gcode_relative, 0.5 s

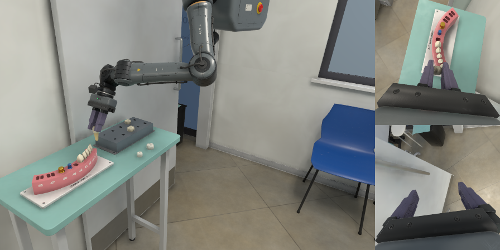R 360 -243 254, 51 -19 -84, -77 -54 -35, 94. L 154 647 166, -12 50 -86, 97 23 0, 21. Base. Camera -683 1121 618, 57 -70 -42, -76 -65 6

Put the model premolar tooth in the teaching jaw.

T2 G91 G1 X-25.8 Y93.4 Z-5.2 A-0.1 B0.0 C0.5 S0.0
